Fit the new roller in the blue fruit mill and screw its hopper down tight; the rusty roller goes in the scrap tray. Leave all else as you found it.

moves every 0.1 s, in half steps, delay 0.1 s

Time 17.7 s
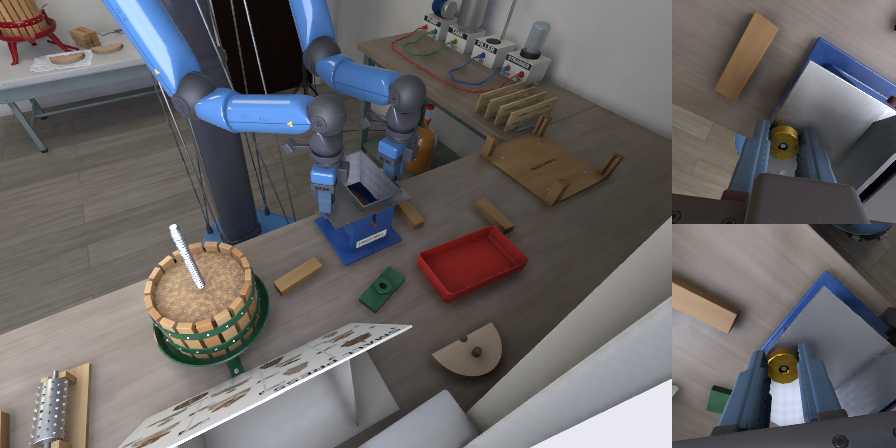C546 R501642399500600500509500600026e429592432 L542642422500600500442500419026e496592487

R500500500500390500500 L498498502500392500500
R500500500500392500500 L498498502500392500500
R500500500500392500500 L498498500500390500500
R500500500500390500500 L498500500500390500500
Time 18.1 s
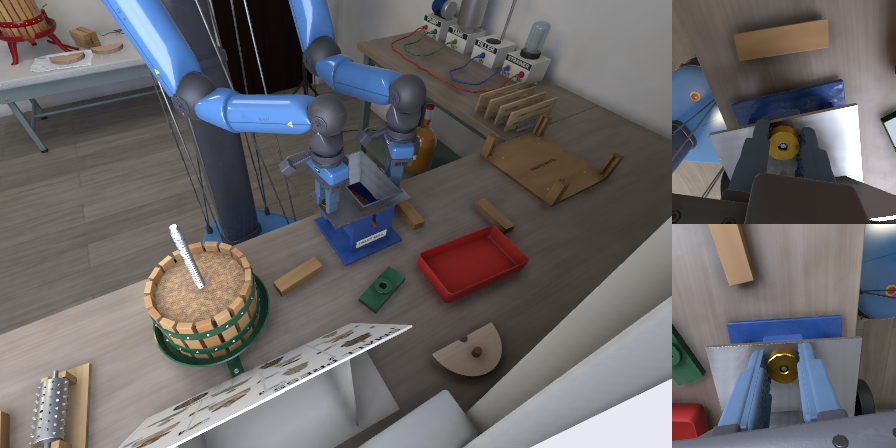C546 R501642399500600500433500574026e429592432 L542642422500600500521500402026e496592487

R500500500500390500500 L498500500500392500500
R500500500500390500500 L498498500500392500500
R500500500500390500500 L498498500500390500500
R500500500500390500500 L498498500500390500500
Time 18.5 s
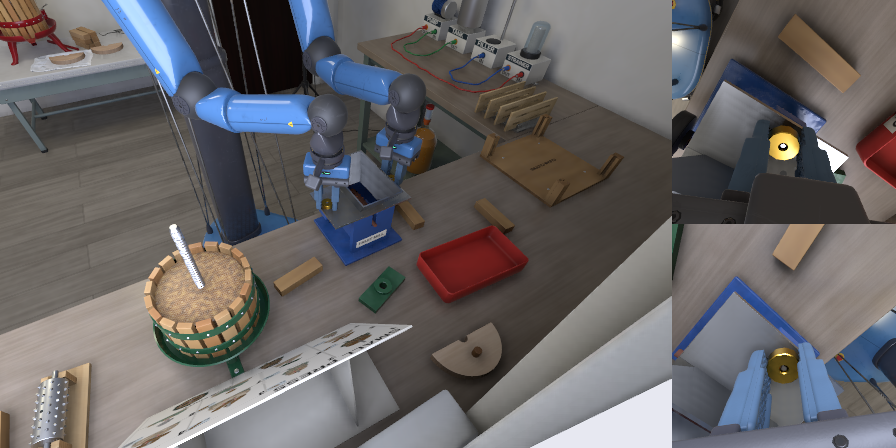C546 R501642399500600500400500499026e429592432 L542642422500600500586500449026e496592487

R500500500500392500500 L498498500500390500500
R500500500500390500500 L498500500500390500500
R500500500500416500510 L498500500500416500510
R500500500500460500508 L500500500500460500508
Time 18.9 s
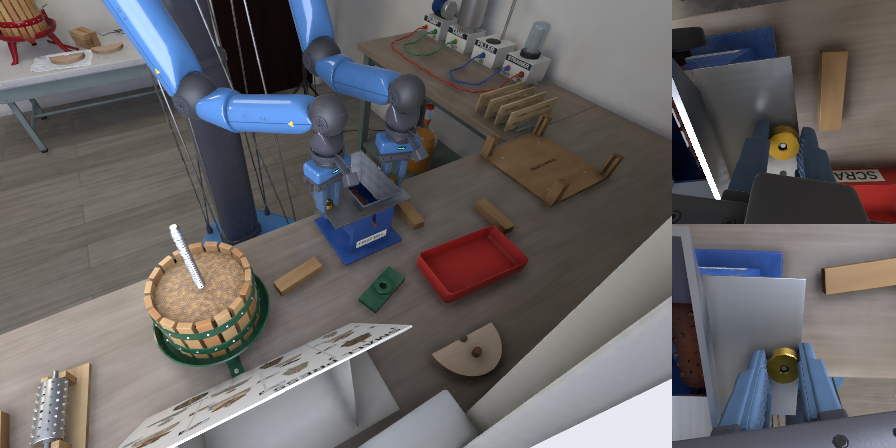C546 R501641399500600500431500427026e429592432 L541642422500600500596500528026e496592488

hold
hold
hold
L500498500
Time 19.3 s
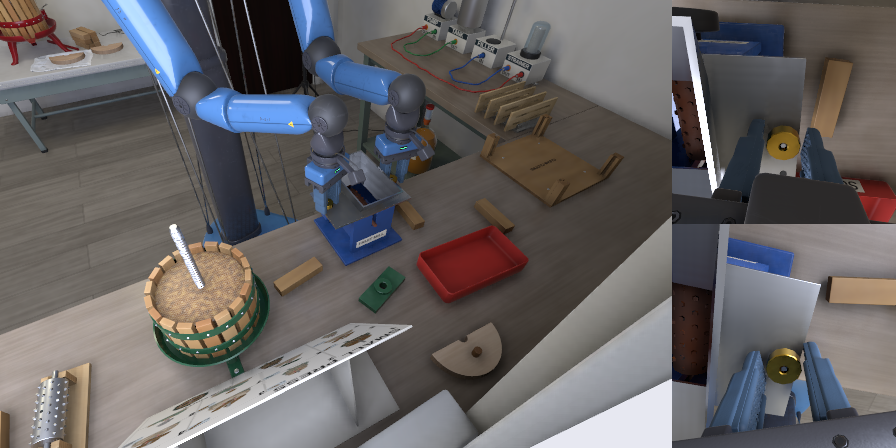C546 R501642399500600500439500421034e429592432 L541642422500600500593500537034e496592487

R500500500500524500500 L500498500500524500500
R500500500500568500500 L498498500500568500500
R498498500500600500500 L498500500500600500500
R498498502500608500500 L500500500500608500500
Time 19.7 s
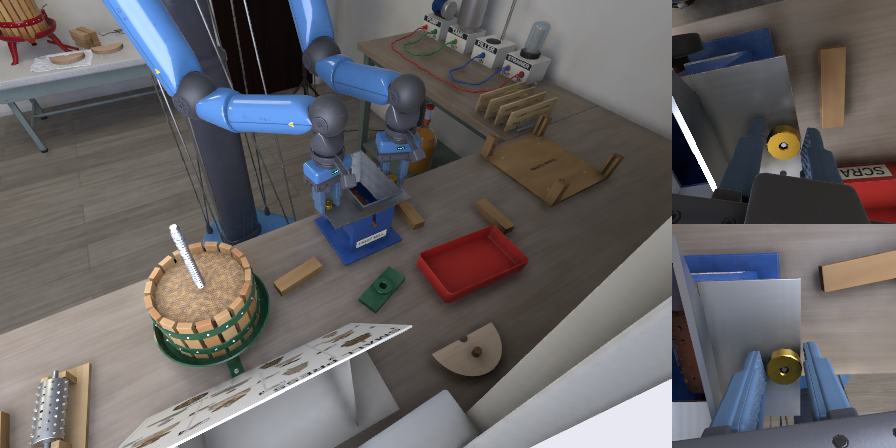C546 R502642399500600500416500446034e430592432 L541641422500600500600500504034e496592487

R500500502500610500500 L500500500500610500500
R500500500500610500500 L500498500500610502500
R500500500500608500500 L500500500500608502500
R500500500500608500500 L500500500500608500500
